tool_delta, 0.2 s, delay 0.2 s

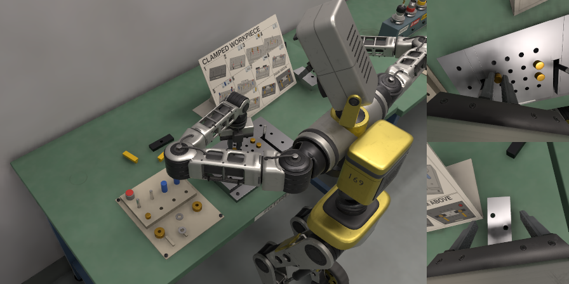R 398 1129 1442, -35 87 36, 72 0 69, 93. L 78 1121 1003, 0 100 0, 98 0 18, 17. Base. Camera 1185, 0 74 68, 100 -1 0

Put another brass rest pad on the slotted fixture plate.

L500500508500500500483 B500500500
